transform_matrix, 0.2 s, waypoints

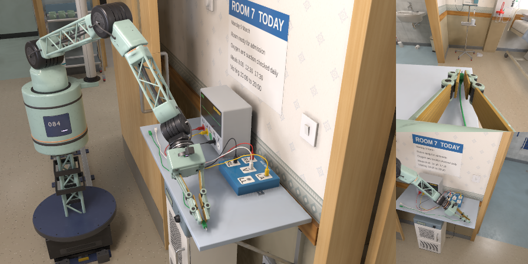R 1145 421 44, 85 -1 -52, -5 -100 -6, 12. Camera 2124 82 883, -84 28 -46, 33 94 -2
matrix: 0.518 -0.053 0.854 1.145 -0.081 -0.997 -0.012 0.421 0.851 -0.063 -0.521 0.044; gripper: 0.012

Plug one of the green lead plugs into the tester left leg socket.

matrix: 0.566 -0.162 0.808 1.132 -0.233 -0.972 -0.032 0.442 0.791 -0.170 -0.588 0.059; gripper: 0.000
